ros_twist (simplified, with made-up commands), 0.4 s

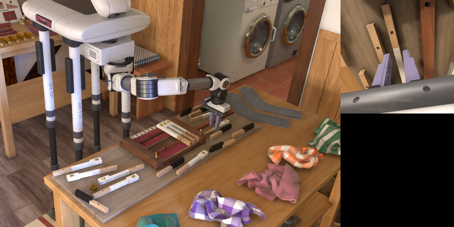R 665 233 53, 0 0 -100, -100 -1 0, 21. Base. Camera 1625 -1131 1043, -58 64 -50, 71 70 7

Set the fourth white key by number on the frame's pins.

twist: {linear: {x: 0.000, y: 0.000, z: -0.037}, angular: {x: 0.00, y: 0.00, z: 0.00}}
gripper: {position: 0.021}
cmd_vel: {linear: {x: 0.000, y: 0.000}, angular: {z: 0.000}}
